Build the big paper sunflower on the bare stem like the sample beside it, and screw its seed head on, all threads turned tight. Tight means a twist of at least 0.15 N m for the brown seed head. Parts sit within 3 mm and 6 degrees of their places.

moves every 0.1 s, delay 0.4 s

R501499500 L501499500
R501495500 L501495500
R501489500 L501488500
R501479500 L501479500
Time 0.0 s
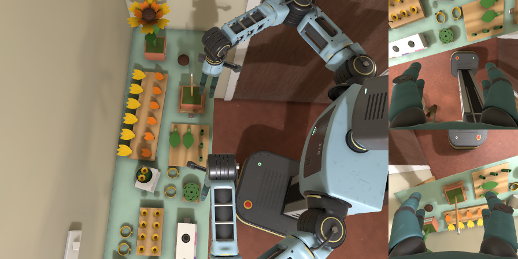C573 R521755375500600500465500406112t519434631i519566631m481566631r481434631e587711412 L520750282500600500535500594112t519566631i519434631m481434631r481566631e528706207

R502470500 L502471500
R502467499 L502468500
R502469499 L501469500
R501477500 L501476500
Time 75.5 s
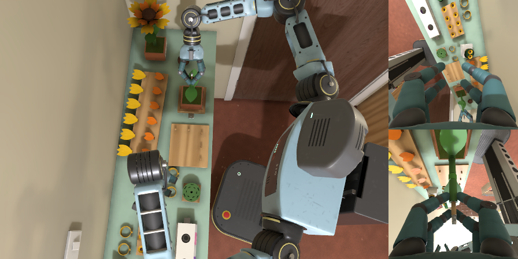C573 R503762376497574433600497493009t519488630i519513630m481505628r481493628e579704408 L477721278500600500409500542029t519523631i519478631m481478631r481522631e495690207

Rt500501500i500500499m500499500r500500499
Rt500498500i500502500m500502500r500498500
Rt500496500i500504500m500504500r500496500
Rt500489500i500510500m500514501r500489501
Rt500477500i500522500m500527502r500476502
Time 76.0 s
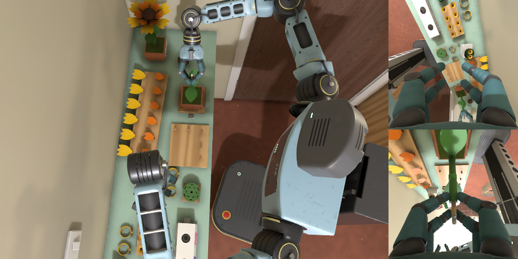C573 R503762376497574433600497493010t519487631i519513631m481506629r481492629e579703408 L477721278500600500409500542029t519523631i519478631m481478631r481522631e495690207

Rt500470500i500530500m500536502r500466502
Ri500523500
Rt500488500i500514500m500518500r500482500
hold
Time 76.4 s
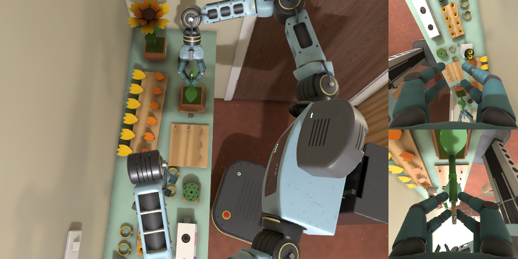C573 R503762376497574433600497493024t519480631i519520631m481513629r481485629e579703408 L477721278500600500409500542029t519523631i519478631m481478631r481522631e495690207

hold
hold
hold
R501498500
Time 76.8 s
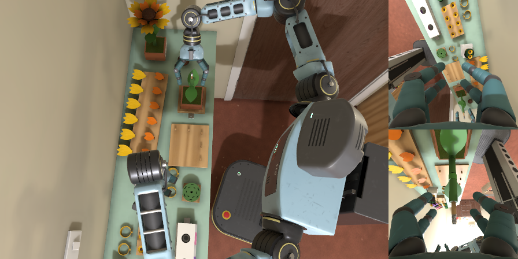C573 R503762376497574433600497493076t519453631i519545631m481545631r481456631e579703408 L477721278500600500409500542029t519523631i519478631m481478631r481522631e495690207

R501495503
R501489508
R501482514
R502476520
R502476519501500500500
R503480512502499500500
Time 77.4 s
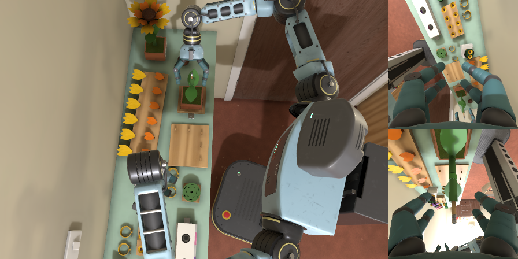C573 R503762377497574433600497493077t519453631i519546631m481546631r481454631e579703408 L477721278500600500409500542029t519523631i519478631m481478631r481522631e495690207

R504488499503495500500
R505496484506488500500
R507505469508479501500e481488492
R507511455511469502500e472487488
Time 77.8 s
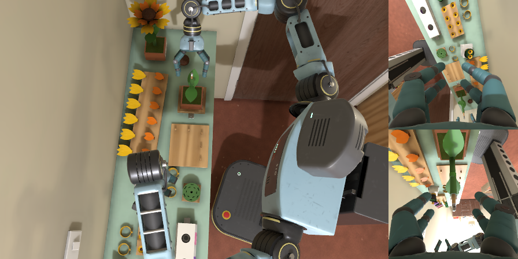C573 R503755383497575434600497493077t519453631i519547631m481547631r481454631e580702408 L477721278500600500409500542029t519523631i519478631m481478631r481522631e495690207

R507517444513461503500
R507522435514456505500
R507527430513455507500
R507530428511455508500
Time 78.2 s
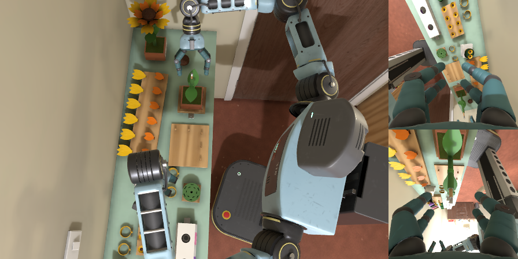C573 R505754378506579439600498508077t519453631i519547631m481547631r481454631e576699406 L477721278500600500409500542029t519523631i519478631m481478631r481522631e495690207

R505531427509457509500e451495465
R504532426508458510500
R502533426506459511500
R501535426505459511500
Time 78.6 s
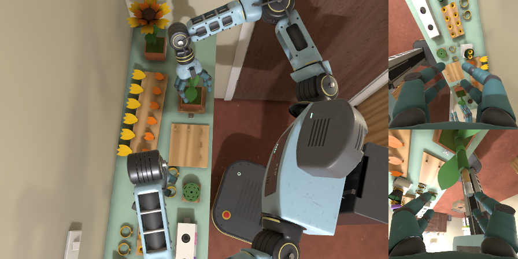C573 R507762357527588461584498554077t519453631i519547631m481547631r481454631e562696399 L477721278500600500409500542029t519523631i519478631m481478631r481522631e495690207

R500536427503459512500
R499536428502459513500
R497536430500458514500e466515441
R496536431498457514500e472517441
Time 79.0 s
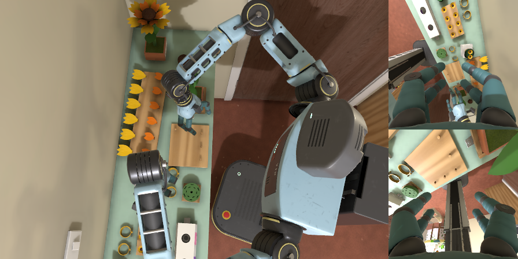C573 R507773334531594485549498587077t519453631i519547631m481547631r481454631e545696385 L477721278500600500409500542029t519523631i519478631m481478631r481522631e495690207

R494536433496456514500e478518442
R494535437495456514500
R493532444494459513500
R494527452494465511500
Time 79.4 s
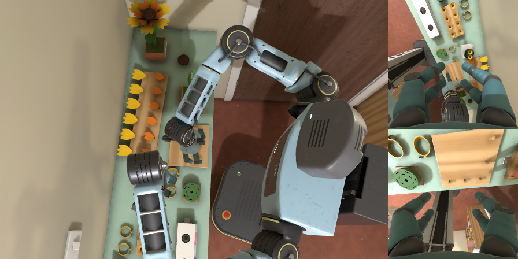C573 R506785311522598501503498600077t519453631i519547631m481547631r481454631e532700365 L477721278500600500409500542029t519523631i519478631m481478631r481522631e495690207

R495522462495474508500
R496516472496484505500
R497510482497492503500
R498505491
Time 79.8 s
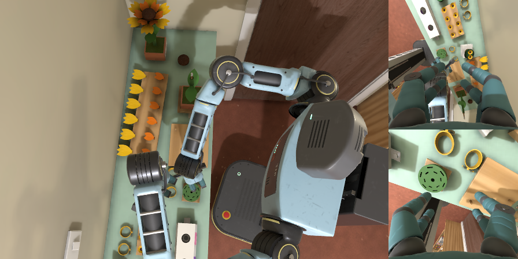C573 R503797290507600504455500589077t519453631i519547631m481547631r481454631e528707349 L477721277500600500409500542029t519523631i519478631m481478631r481522631e495690207

hold
hold
R501499500
hold
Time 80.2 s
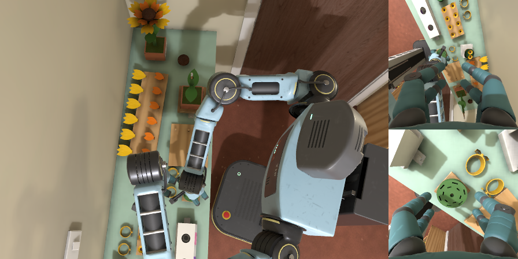C573 R502802280501600501439500579077t519453631i519547631m481547631r481454631e527711343 L477721278500600500409500542029t519523631i519478631m481478631r481522631e495690207

hold
hold
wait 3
R501500501
R501500502
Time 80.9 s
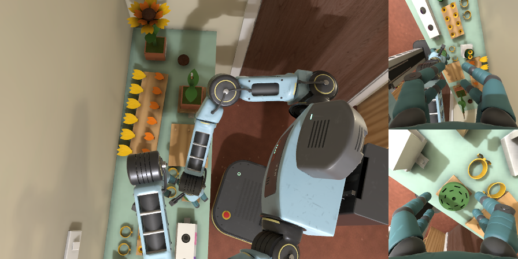C573 R501802280500600500439500579077t519453631i519547631m481547631r481454631e527711343 L477721278500600500409500542029t519523631i519478631m481478631r481522631e495690207

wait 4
R501507501e499510501
R501516502e500520502
R501522502e500524500
R501522501e501524500
